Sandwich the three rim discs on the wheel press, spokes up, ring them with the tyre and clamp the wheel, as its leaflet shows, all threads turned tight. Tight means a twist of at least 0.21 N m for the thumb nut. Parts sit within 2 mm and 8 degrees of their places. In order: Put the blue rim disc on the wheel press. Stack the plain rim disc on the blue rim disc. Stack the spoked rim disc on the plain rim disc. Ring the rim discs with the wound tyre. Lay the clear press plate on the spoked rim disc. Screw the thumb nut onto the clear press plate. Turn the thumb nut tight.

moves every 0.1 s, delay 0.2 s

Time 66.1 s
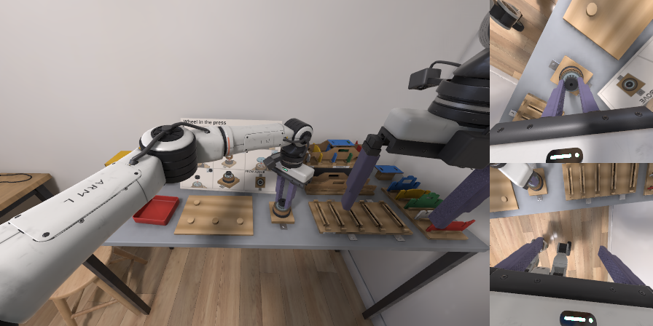C535 R565561297500600500597500474128e617505243 L534612347500600500434500575029e468539311

hold
hold
hold
L500500500500487500500
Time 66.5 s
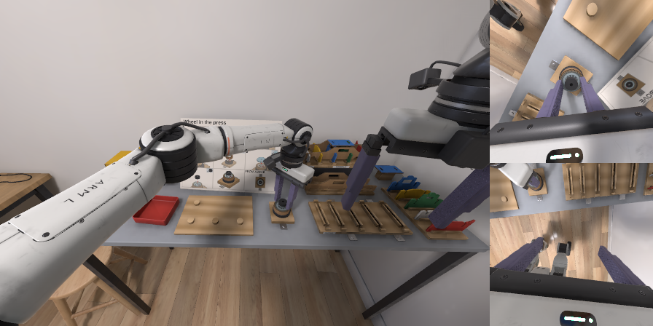C535 R565561297500600500597500474128e617505243 L534612347500600500434500575040e468539311

L500500500500463500500
L500500500500447500500e500494499
L500500500500442500500
L500499500500442500500
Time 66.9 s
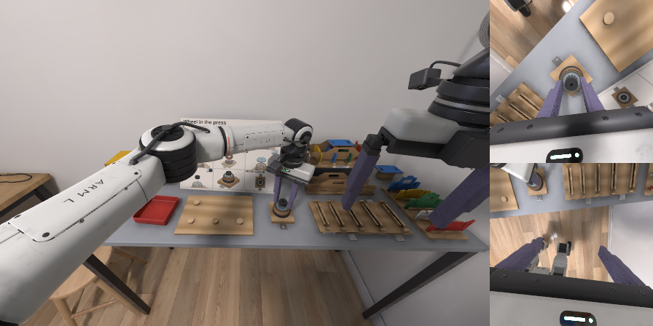C535 R565561297500600500597500474128e617505243 L534612347500600500411500547040e468539311

L500500500500442500500
L500500500500442499500
L500500500500441499500
L500500500500441500500
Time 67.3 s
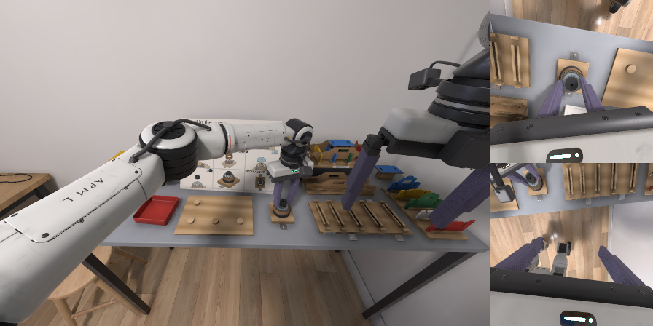C535 R565561297500600500597500474128e617505243 L534612347500600500408500461040e469537311

L500500500500442500500
L500500500500442500500
L500500500500442500500
L500500500500442500500
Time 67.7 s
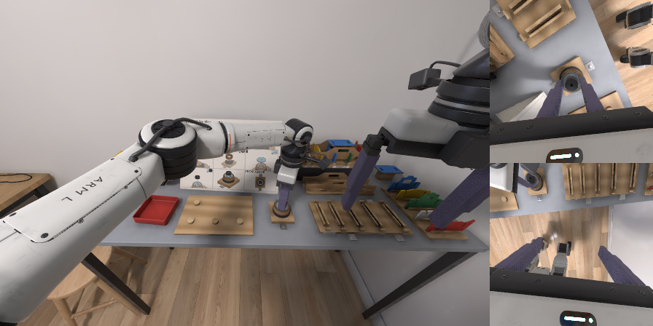C535 R565561297500600500597500474128e617505243 L534612347500600500472500404040e469536311

L500500500500441499500
L500500500500441499500
L500500500500442500500e502495499
L500500500500442500500
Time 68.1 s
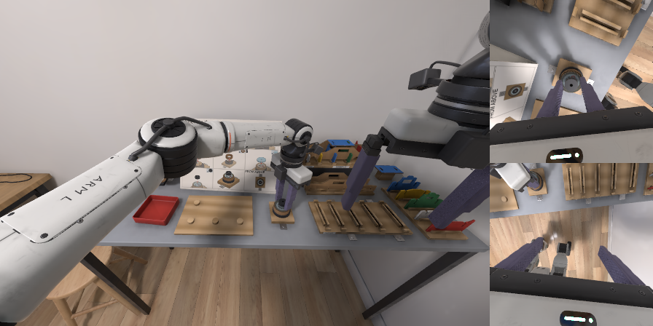C535 R565561297500600500597500474128e617505243 L534612347500600500557500418040e469535311

L500500500500442500500
L500500500500442500500
L500499500500441500500
L500499500500441500500
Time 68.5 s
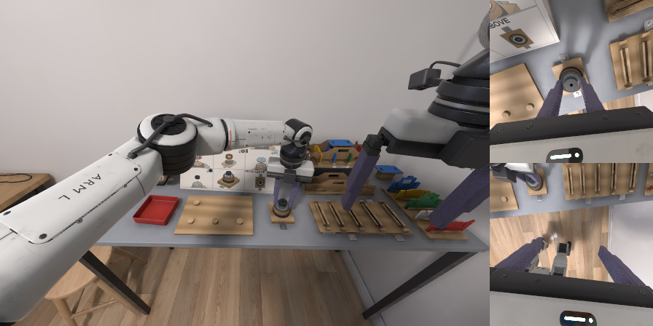C535 R565561297500600500597500474128e617505243 L534612347500600500600500491040e469534311

L500500500500442500500
L500501500500442500500
L500500500500442500500e504493498
L500500500500442500500
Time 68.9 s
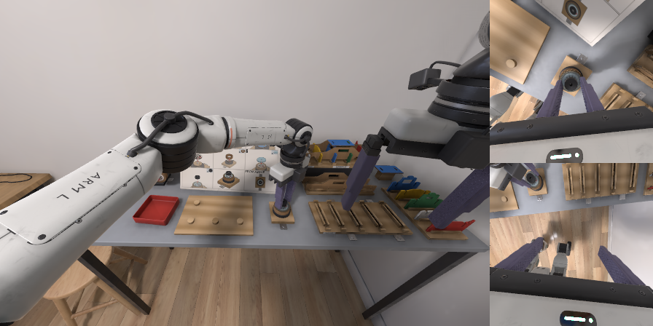C535 R565561297500600500597500474128e617505243 L534612347500600500570500572040e470532310

L500499500500441500500
L500500500499455500500
L500500500500479500500
L500500500500494500500
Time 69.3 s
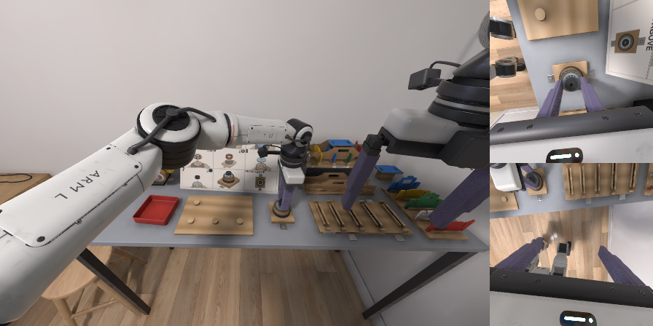C535 R565561297500600500597500474128e617505243 L534612347500600500491500600040e471530309

L500500500
hold
L500500500500501500479
hold
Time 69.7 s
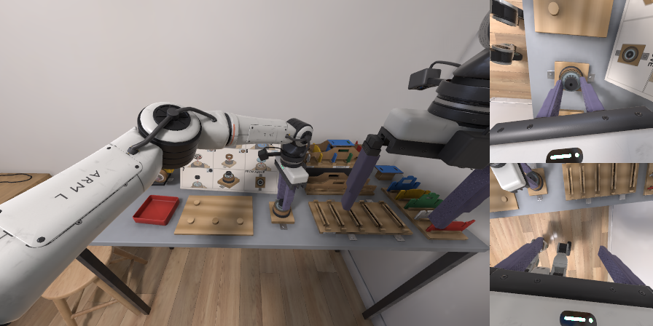C535 R565561297500600500597500474128e617505243 L534612347500600500480500598040e471529309

L500500500
hold
hold
hold
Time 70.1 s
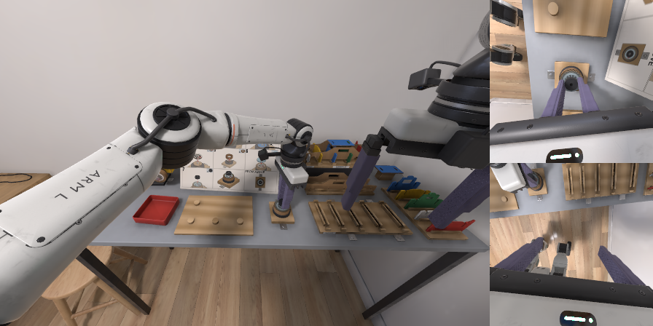C535 R565561297500600500597500474128e617505243 L534612347500600500480500598029e471529309

L500500500500513500500
L500500500500537500500
L500500500500553500500
L500500500500558500500
L500500500500558500500
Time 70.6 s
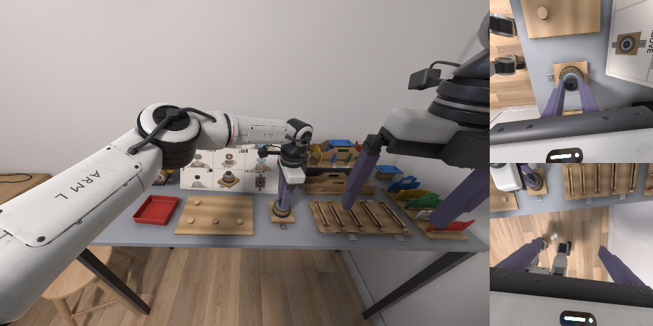C535 R565561297500600500597500474128e617505243 L534612347500600500506500600029e471530309

L500500500500558500500
L500500501500559500500
L500500501500559500500
L500500501500558500500
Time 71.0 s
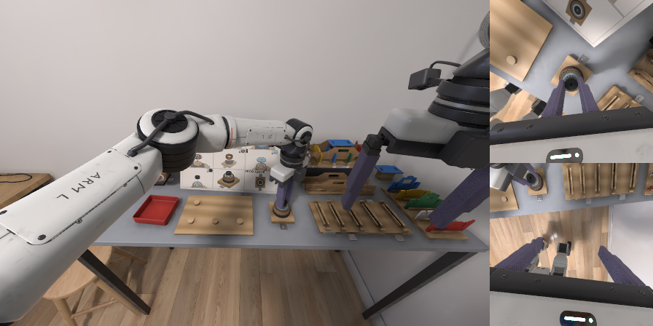C535 R565561297500600500597500474128e617505243 L534612347500600500581500559029e470532310

L500500501500558500500
L500500501500558500500
L501500501500559500500
L501500501500559500500
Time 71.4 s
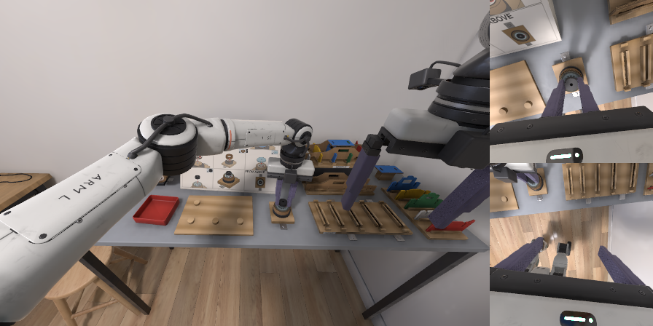C535 R565561297500600500597500474128e617505244 L534612347500600500597500475029e469534311

L501500501500558500500
L501500500500558500500
L501500500500559500500
L501500500500559500500
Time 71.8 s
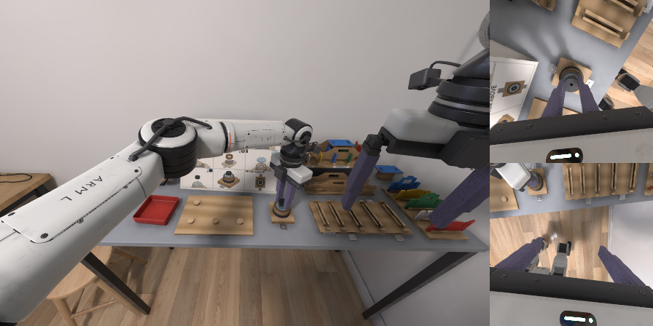C535 R565561297500600500597500474128e617505243 L534612347500600500542500409029e469536311

L501500500500558500500
L501500500500558499500
L501500500500559499500e501499501
L501500499500559500500
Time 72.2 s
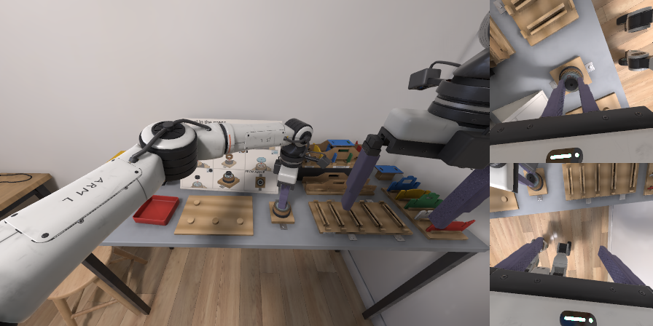C535 R565561297500600500597500474128e617505243 L534612347500600500456500410029e469537311

L501500499500558500500
L501500499500558500500
L501500499500559500500
L501500499500559500500
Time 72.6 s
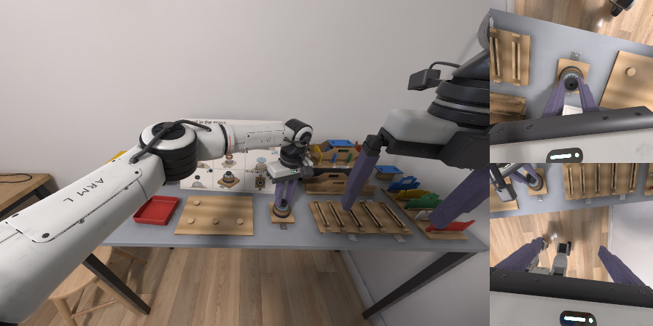C535 R565561297500600500597500474128e617505243 L534613347500600500403500477029e469537311

L500500499500559500500
L500500499500545500500
L500500499500522500500
hold
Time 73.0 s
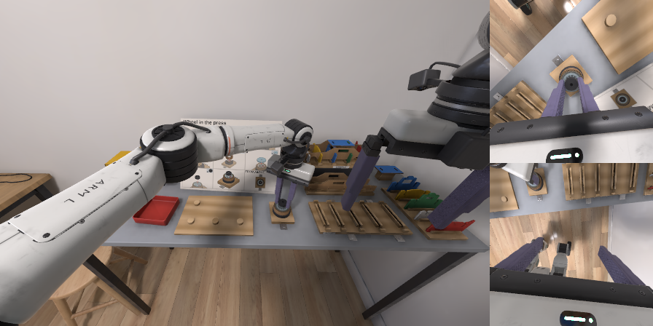C535 R565561297500600500597500474128e617505243 L534613347500600500421500562029e469538311

hold
L500500499500499500511
hold
hold
hold
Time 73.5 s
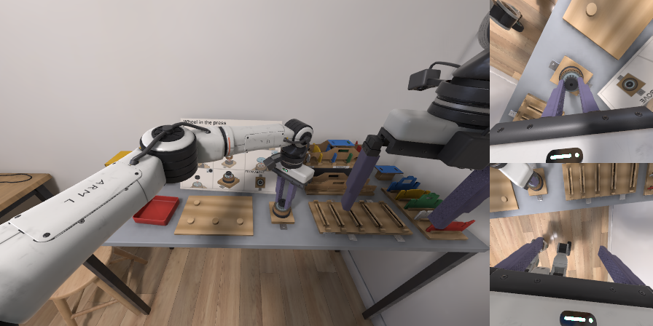C535 R565561297500600500597500474128e617505243 L534613347500600500434500576029e469539311

L500500499500500500500
hold
L499500501500496500500
L500500501500477500500
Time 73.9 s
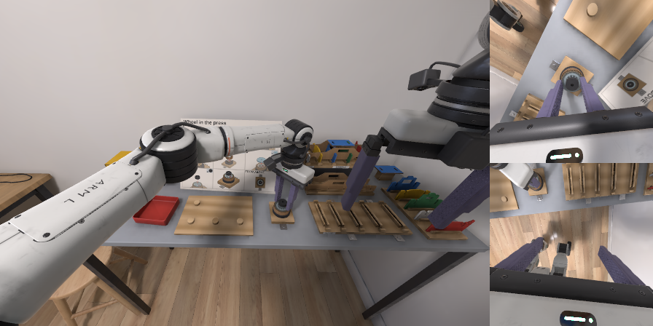C535 R565561297500600500597500474128e617505243 L534613347500600500435500576040e469539311

L500500501500457500500
L500500500500448500500
L500500500500447500500
L500500500500447500500
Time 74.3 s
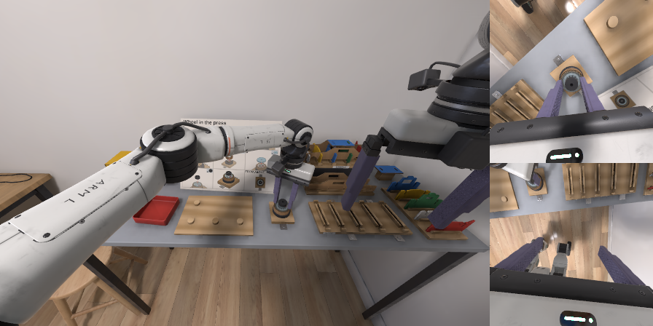C535 R565561297500600500597500474128e617505243 L534613347500600500409500541040e469538311

L500500500500446500500
L500500500500446499500
L500500500500446499500e501495501
L500500500500446500500
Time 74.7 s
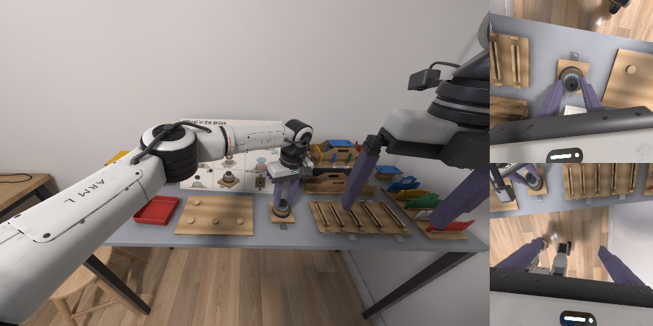C535 R565561297500600500597500474128e617505243 L534613347500600500408500461040e469538311

L501500500500447500500
L500500500500447500500
L500500500500446500500
L500500500500446500500
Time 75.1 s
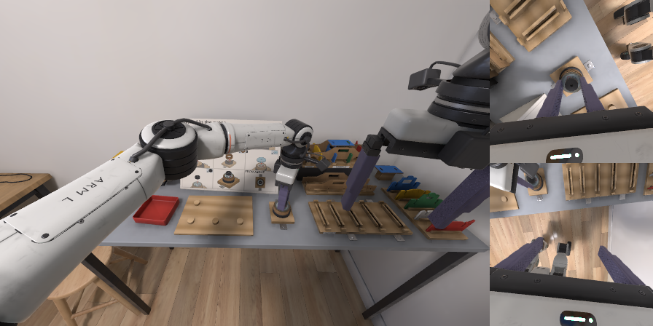C535 R565561297500600500597500474128e617505243 L534613347500600500464500407040e469536311

L500500500500447500500
L500500500500447500500
L500500500500446500500
L500499500500446500500
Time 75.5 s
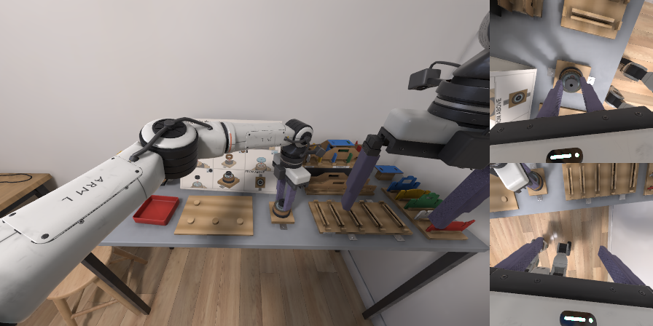C535 R565561297500600500597500474128e617505243 L534613347500600500544500410040e469536311

L500500500500450500500
L500500500501469500500
hold
L500500500500499500500
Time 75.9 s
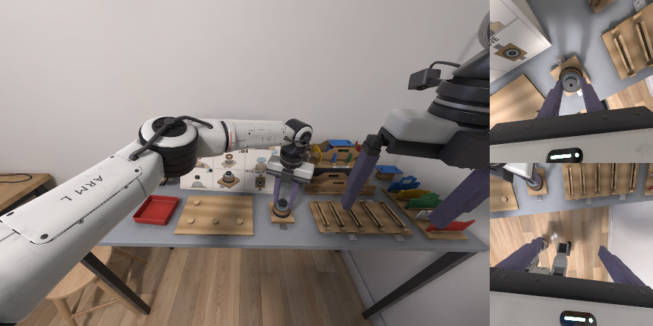C535 R565561297500600500597500474128e617505243 L534613347500600500593500464040e470535311

hold
hold
L500500500500500500479
hold
hold
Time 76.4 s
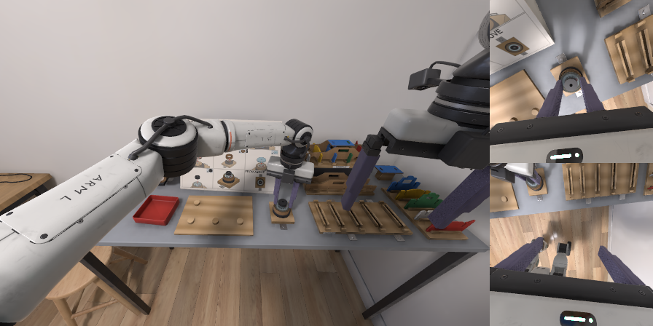C535 R565561297500600500597500474128e617505243 L534613347500600500595500468040e469535311

hold
hold
hold
L500500499500504500500
L500500499500524500500
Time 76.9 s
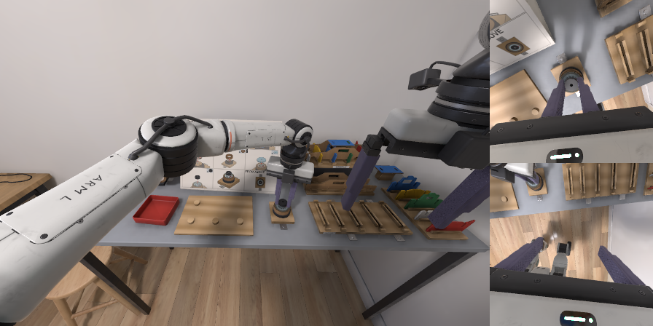C535 R565561297500600500597500474128e617505243 L534613347500600500595500468029e469535311

L500500499500545500500
L500500499500554500500
L500500500500556500500e501499500
L500500500500556500500
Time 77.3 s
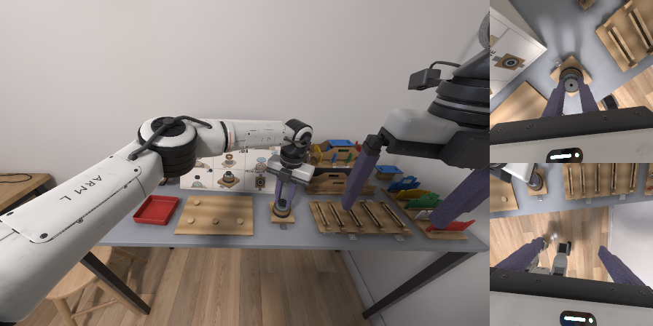C535 R565561297500600500597500474128e617505243 L534613347500600500578500437029e469535311

L500500500500556500500
L500500500500556500500
L500500500500556500500
L500500500500556500500
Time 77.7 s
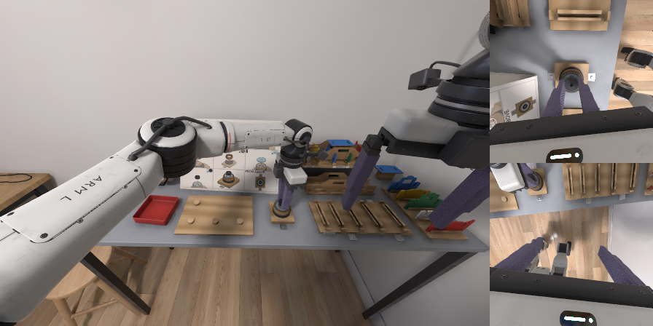C535 R565561297500600500597500474128e617505243 L534613347500600500504500400029e469535311

L500500500500556500500
L500500500500556500500
L500500500500555500500
L500500500500550500500
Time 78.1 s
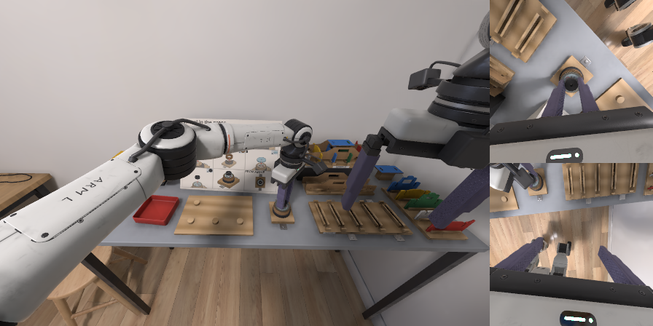C535 R565561297500600500597500474128e617505243 L534613347500600500428500431029e469537311

L500500500500543500500
L500500500500534500500
L501500500500526500500
L501500500500515500500
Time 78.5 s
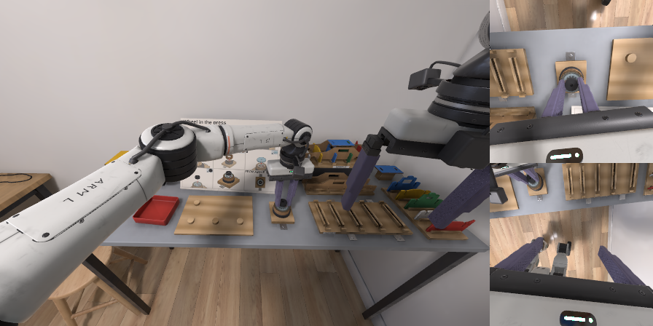C535 R565561297500600500597500474128e617505243 L534613347500600500400500497029e468538311

L500500500500506500500
hold
hold
L500500500500501500532
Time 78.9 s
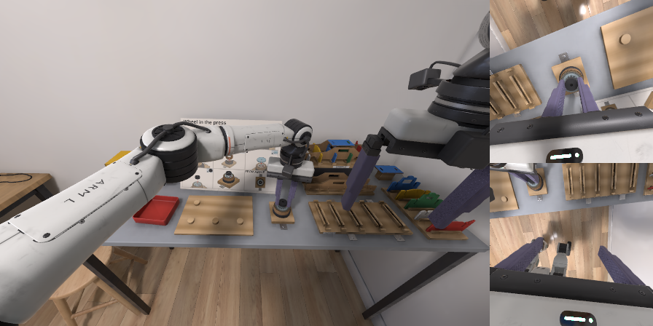C535 R565561297500600500597500474128e617505243 L534613347500600500402500521028e469538311

hold
hold
hold
hold
hold
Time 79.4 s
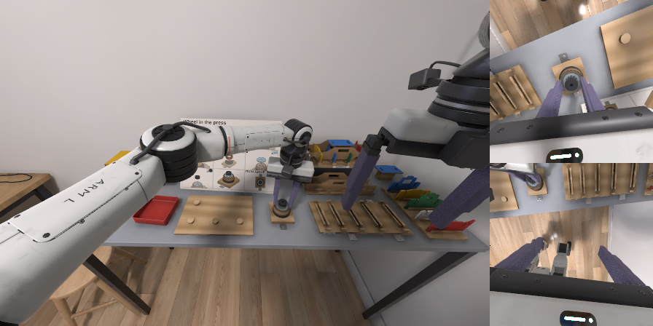C535 R565561297500600500597500474128e617505243 L534613347500600500402500522052e469538311

hold
L500496500
L500490499
L500476499
L499464497
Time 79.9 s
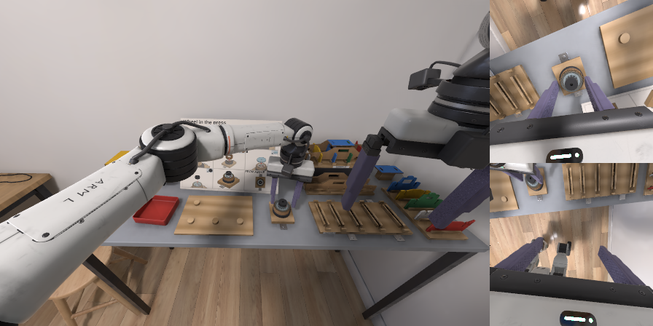C535 R565561297500600500597500474128e617505243 L534611347500600500403500522060e469538311

L497459490
L495461484
L495472484
L496485488
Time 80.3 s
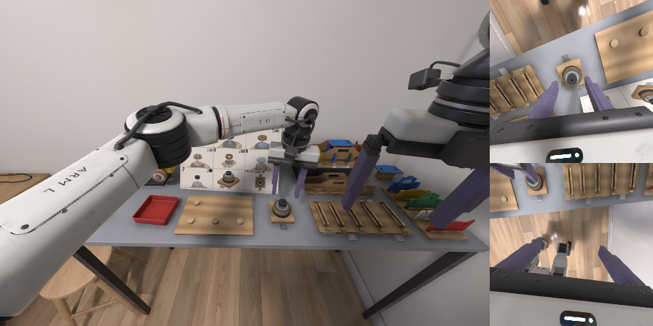C535 R565561297500600500597500474128e617505243 L533596344500600500403500522060e466531311

L499495494
hold
hold
L500500500500500500500
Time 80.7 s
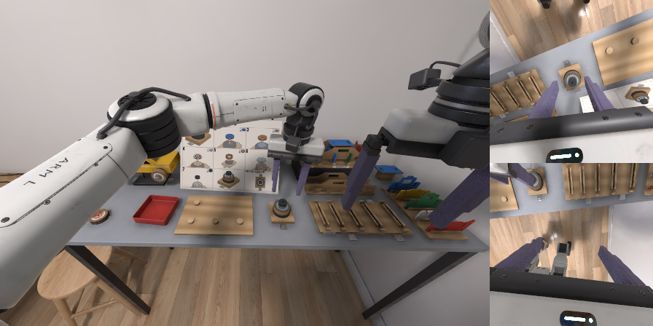C535 R565561297500600500597500474128e617505243 L532590340500600500403500522060e463526312

hold
hold
hold
hold
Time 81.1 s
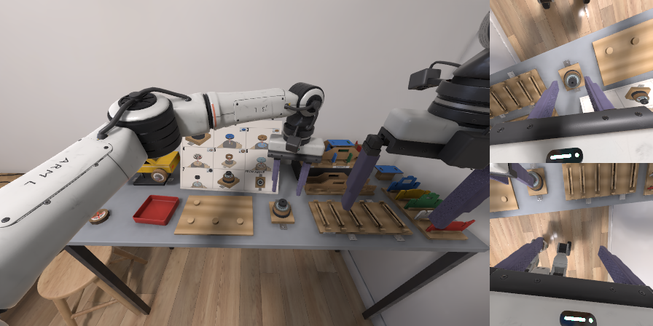C535 R565561297500600500597500474128e617505243 L532590340500600500403500522060e463526312

hold
hold
hold
hold
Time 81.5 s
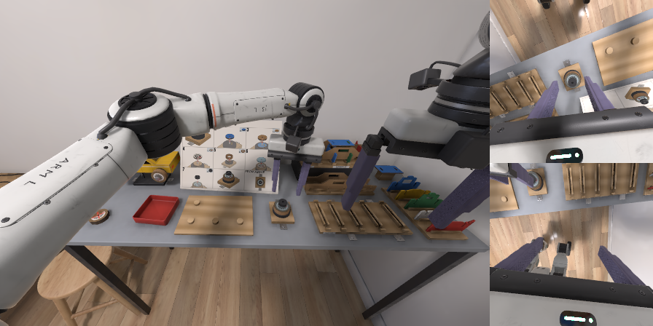C535 R565561297500600500597500474128e617505243 L532590340500600500403500522060e463526312

done
